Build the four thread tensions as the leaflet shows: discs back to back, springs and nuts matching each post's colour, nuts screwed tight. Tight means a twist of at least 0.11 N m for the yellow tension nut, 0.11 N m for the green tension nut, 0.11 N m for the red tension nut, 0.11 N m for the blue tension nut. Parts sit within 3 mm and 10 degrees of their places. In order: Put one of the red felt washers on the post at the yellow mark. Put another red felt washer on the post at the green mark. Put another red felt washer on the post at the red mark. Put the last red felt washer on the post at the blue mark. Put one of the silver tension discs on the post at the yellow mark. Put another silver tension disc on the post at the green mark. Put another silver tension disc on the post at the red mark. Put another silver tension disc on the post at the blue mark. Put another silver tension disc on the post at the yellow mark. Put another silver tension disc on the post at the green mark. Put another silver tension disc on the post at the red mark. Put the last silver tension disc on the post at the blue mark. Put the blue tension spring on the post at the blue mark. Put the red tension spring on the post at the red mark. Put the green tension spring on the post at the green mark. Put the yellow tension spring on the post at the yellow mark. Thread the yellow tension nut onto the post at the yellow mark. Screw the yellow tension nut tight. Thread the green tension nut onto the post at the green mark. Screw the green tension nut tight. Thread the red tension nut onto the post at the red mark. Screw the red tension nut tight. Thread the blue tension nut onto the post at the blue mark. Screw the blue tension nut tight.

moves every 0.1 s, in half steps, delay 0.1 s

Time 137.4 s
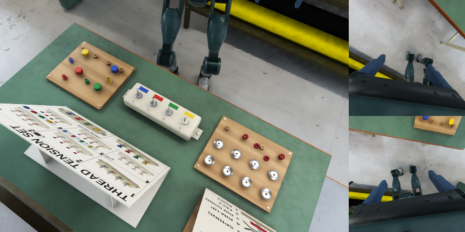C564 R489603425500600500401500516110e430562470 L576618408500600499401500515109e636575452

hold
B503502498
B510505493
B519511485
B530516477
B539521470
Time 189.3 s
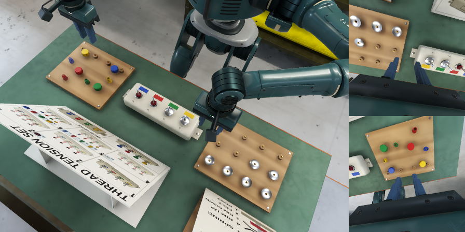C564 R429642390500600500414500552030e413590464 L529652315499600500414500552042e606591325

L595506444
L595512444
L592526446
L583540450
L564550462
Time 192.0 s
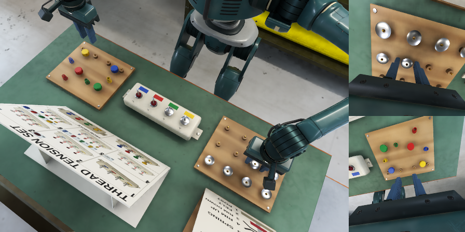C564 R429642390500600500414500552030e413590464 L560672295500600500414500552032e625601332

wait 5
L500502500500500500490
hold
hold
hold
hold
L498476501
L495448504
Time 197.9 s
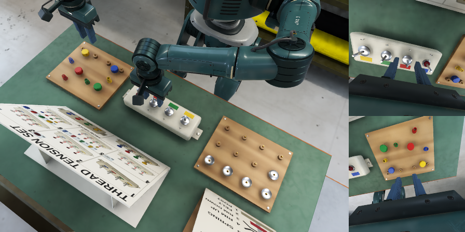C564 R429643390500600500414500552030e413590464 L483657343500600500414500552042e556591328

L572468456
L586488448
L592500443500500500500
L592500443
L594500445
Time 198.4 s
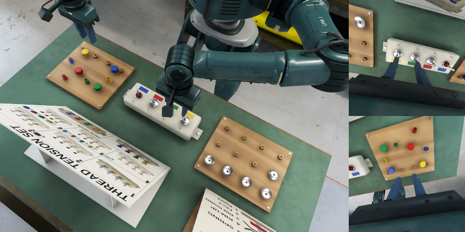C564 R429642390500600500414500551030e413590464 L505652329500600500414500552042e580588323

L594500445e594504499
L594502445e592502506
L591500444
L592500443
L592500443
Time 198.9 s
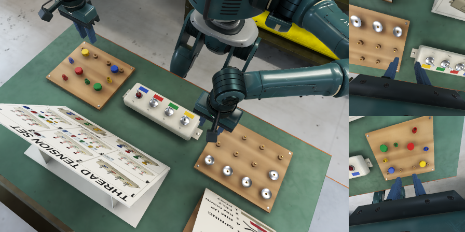C564 R429643390500600500414500552030e413590464 L527652316499600500414500552042e599590324

L594502445
L592500443
L592502443e565512526
L591504444
L594510445
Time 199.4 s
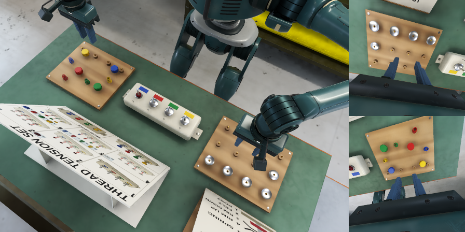C564 R429642390500600500414500552030e413590464 L554653300499600500414499552042e622595331

L592518446
L583534450
L570548457
L545552474
L525546486
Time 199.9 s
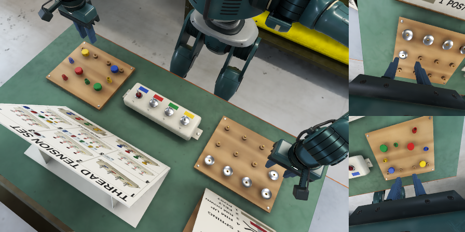C564 R429642390500600500414500552030e413590464 L572661288500600500414499552042e630600335

L508528497
hold
hold
hold
hold
L499514498
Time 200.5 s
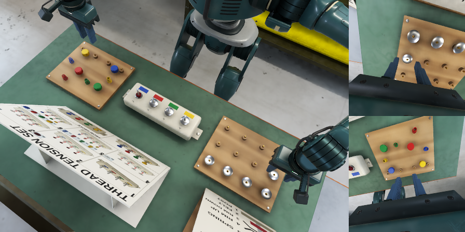C564 R429642390500600500414500552030e413590464 L574666287500600500414500552042e631602336

L497526500
L497532500e495500496
L498526501
L500514500
L500506500
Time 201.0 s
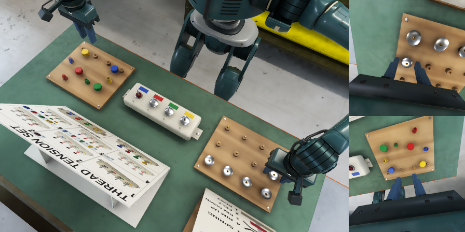C564 R429642390500600500414500552030e413590464 L574672287500600500414500552042e630603335

hold
L500500500500500500479
hold
hold
hold
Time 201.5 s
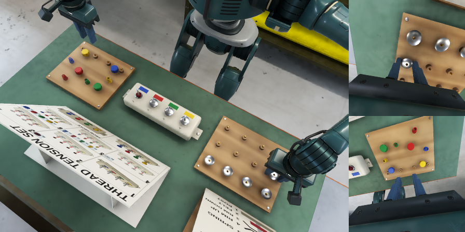C564 R429642390500600500414500552030e413590464 L574672287500600500414500552030e630603335

hold
hold
L500476500
L494448502
L478426511
L460420523
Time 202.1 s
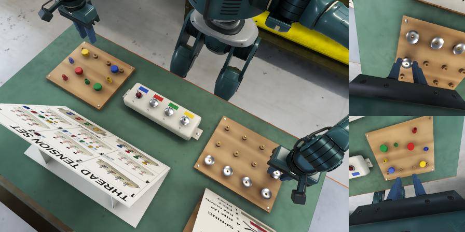C564 R429642390500600500414500552030e413590464 L572663288500600500414500552029e631601336

L438434537
L422456546e467472482
L411478554e455474476
L408492554e448480474
L406500558e444480475
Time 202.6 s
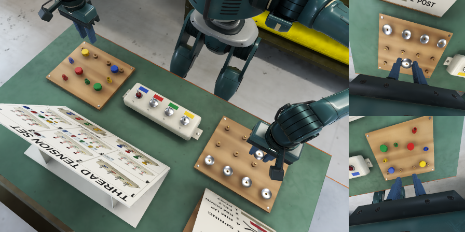C564 R429642390500600500414500552030e413590464 L554652299500600500414501552029e624596332

L406500555
L408500557
L408500557
L406500555
L406500555e415482486
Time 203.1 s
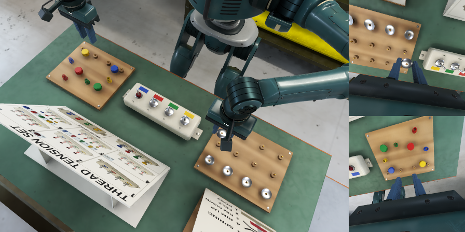C564 R429642390500600500414500552030e413590464 L530652314501600500414501552029e606591325

L408500557
L409498556
L408500557
L406500555
L406500555e405492514
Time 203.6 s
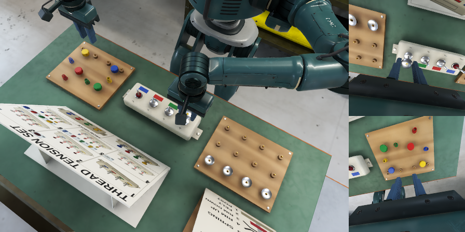C564 R429642390500600500414500552030e413590464 L503653331501600500414501552029e577588324

L406500555
L406500555
L408500557
L411500554
L416502551
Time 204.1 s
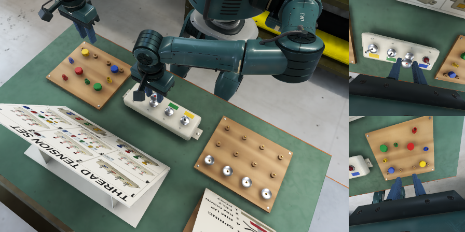C564 R429642390500600500414500552030e413590464 L481653344501600500414501552029e556588329

L434510539
L458518524
L481514512
hold
L500500500
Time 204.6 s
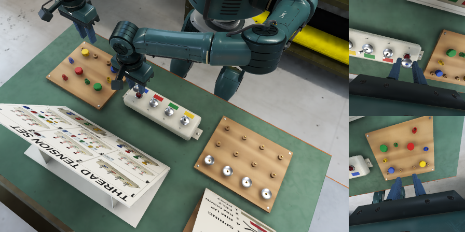C564 R429642390500600500414500551030e413590464 L469655352500600500414500552029e542591336

hold
hold
L499504498
L500510497
L502514499
L500512500
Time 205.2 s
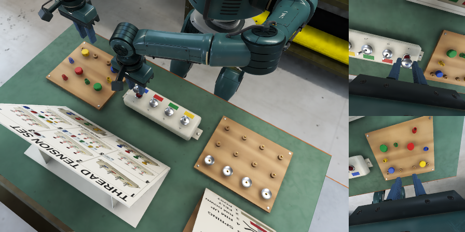C564 R429642390500600500414500552030e413590464 L469657351500600500414500552029e542592336

hold
L500502500
hold
hold
L500516500
L500530500e497510500
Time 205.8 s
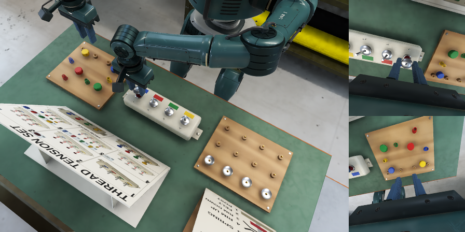C564 R429642390500600500414500552030e413590464 L469658351500600500414500552029e542593336

L500536500e496510501
L500530500
L500518500
hold
hold
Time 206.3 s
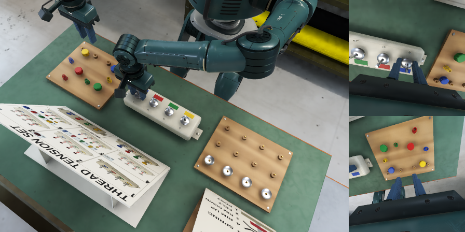C564 R429642390500600500414500552030e413590464 L469665351500600500414500552029e541595336

L502502499500500500513
hold
L500500500
hold
L500496500
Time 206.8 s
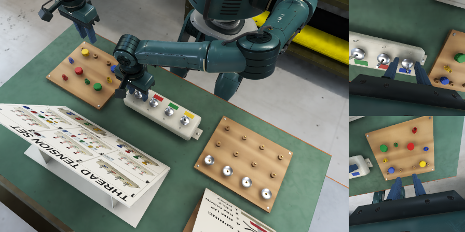C564 R429642390500600500414500552030e413590464 L469665351500600500414500552042e541595336

L500476500
L502454496
L514438485
L531438472
L551460452
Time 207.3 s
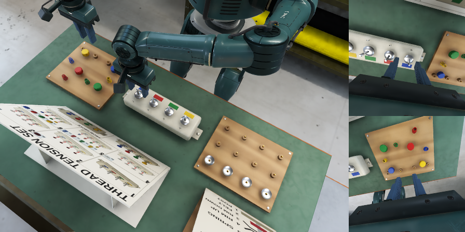C564 R429643390500600500414500552030e413590464 L472654348500600500414500552042e545590334

L568486437
L576500428
L576502428
L576500428e579496476
L577500430
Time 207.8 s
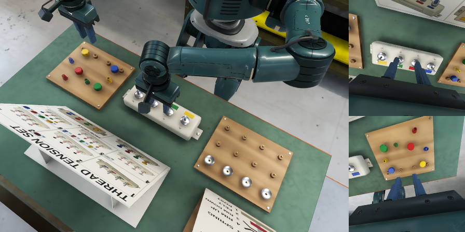C564 R429642390500600500414500551030e413590464 L489652332500600500414500552042e561589327

L576500431
L576502431
L576502428
L576502428
L576508431e562506499
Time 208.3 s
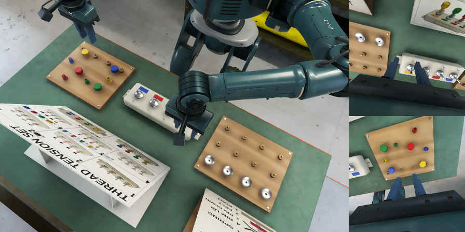C564 R429642390500600500414500552030e413590464 L511652312500600500415500552042e585591323

L572520433
L563538440
L551554452
L531556472
L513546488
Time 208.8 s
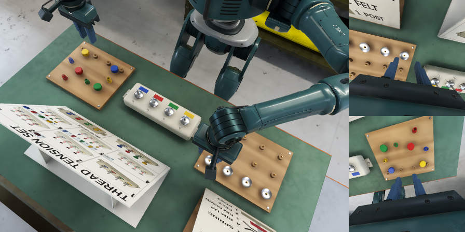C564 R429642390500600500414500552030e413590464 L525662298500600500414500552042e596596322

L503528498
hold
hold
hold
L501510502
L501522502
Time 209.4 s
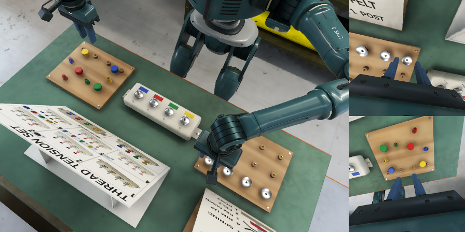C564 R429642390500600500414500552030e413590464 L526666297500600500414500552042e596598322

L501526502
L500522500
L500512500
hold
hold
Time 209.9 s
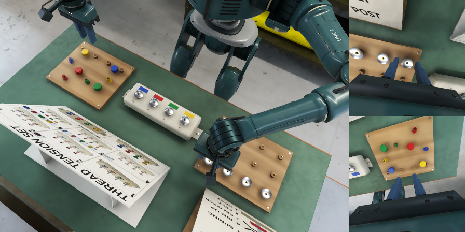C564 R429642390500600500414500552030e413590464 L526671298500600500414500552042e595600322

L498500501500500500479
hold
hold
hold
hold
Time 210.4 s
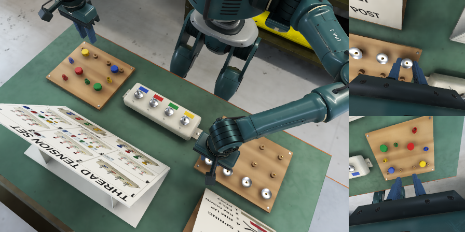C564 R429642390500600500414500552030e413590464 L526671298500600500414500552029e595600322

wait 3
L500474500
L496446505
L484424525e499462506
L472422549e489458506
L456440571e476462505
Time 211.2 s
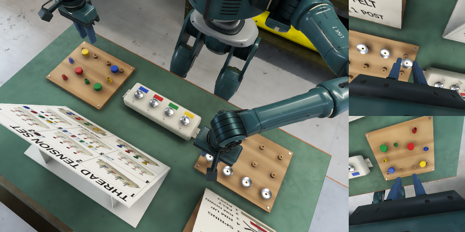C564 R429642390500600500414500552030e413590464 L524659301500600500414500552029e595594323

L445464586
L444486595
L446496591
L457506572
L468510551
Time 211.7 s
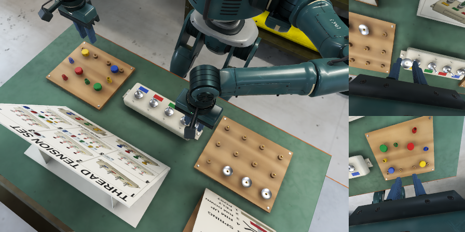C564 R429642390500600500414500552030e413590464 L510652324500600500414501552029e584589323

L485508526
hold
L500500500
hold
L499502498
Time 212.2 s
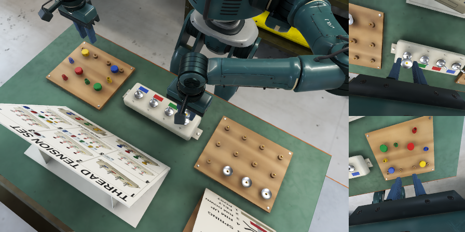C564 R429642390500600500414500551030e413590464 L507654329500600500414500552029e582589323

L499504498
L499508498
L499512498
L499512498
L500508500
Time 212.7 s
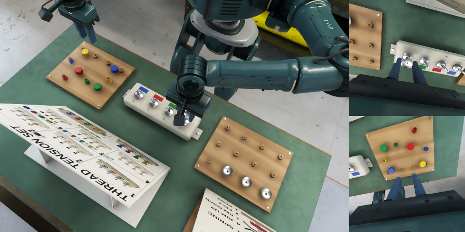C564 R429642390500600500414500552030e413590464 L507656328500600500414500552029e581590323

hold
hold
hold
L500514500e497500500
L500528500e496506498
L500534500
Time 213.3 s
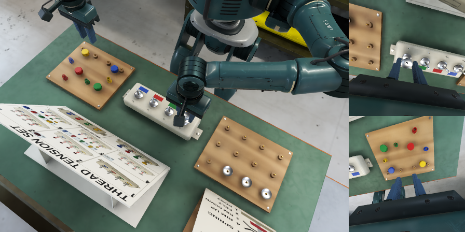C564 R429642390500600500414500552030e413590464 L507658328500600500414500552029e581591323

L500530500
L500518500
hold
hold
L500500500500500500513
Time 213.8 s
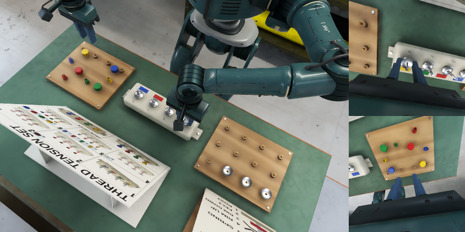C564 R429642390500600500414500552030e413590464 L507663328500600500414500552029e580593322

hold
hold
hold
L500488500
L500466500
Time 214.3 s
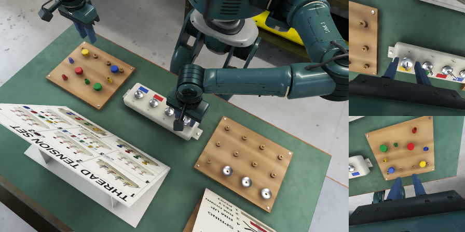C564 R429643390500600500414500552030e413590464 L507662328500600500414500552042e581593322

L510452487
L528452464
L547464442
L559484428
L566498421e558504504
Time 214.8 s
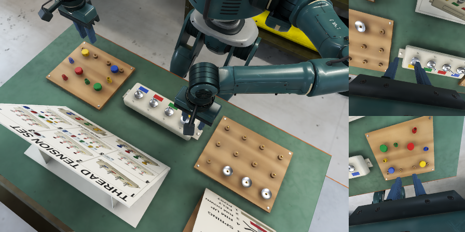C564 R429642390500600500414500551030e413590464 L515652318500600500414500552042e590590323

L567504420
L566508421
L566516421
L562526426
L557540432
